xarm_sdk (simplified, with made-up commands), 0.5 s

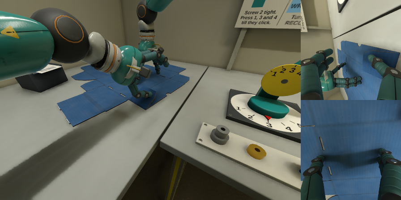R 526 -413 836, 0 0 -100, -1 100 0, 126, tips 0 -75 146, 12 74 147, -12 74 147. L 387 -308 897, -5 -84 -53, 4 53 -85, 86, tips 0 52 145, 12 -52 147, -12 -52 147. Base. Head -46 35. Camera 168 -62 1043, 57 -59 -57, -72 -70 0
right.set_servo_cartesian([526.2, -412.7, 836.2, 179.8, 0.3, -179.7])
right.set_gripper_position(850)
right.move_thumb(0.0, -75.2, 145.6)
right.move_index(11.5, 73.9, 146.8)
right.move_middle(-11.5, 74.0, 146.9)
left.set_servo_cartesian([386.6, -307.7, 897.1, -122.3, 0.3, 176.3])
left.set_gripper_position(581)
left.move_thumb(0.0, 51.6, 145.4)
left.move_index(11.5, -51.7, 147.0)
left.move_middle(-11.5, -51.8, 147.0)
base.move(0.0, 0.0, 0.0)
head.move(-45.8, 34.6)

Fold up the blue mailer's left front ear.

right.set_servo_cartesian([521.6, -413.4, 821.1, 180.1, -0.7, -179.8])
right.set_gripper_position(788)
right.move_thumb(0.0, -66.5, 149.2)
right.move_index(11.5, 66.0, 149.6)
right.move_middle(-11.5, 70.9, 147.9)
left.set_servo_cartesian([358.1, -281.4, 909.2, -120.4, 0.0, 181.3])
left.set_gripper_position(588)
left.move_thumb(0.0, 52.7, 145.9)
left.move_index(11.5, -52.0, 147.0)
left.move_middle(-11.5, -52.0, 147.0)
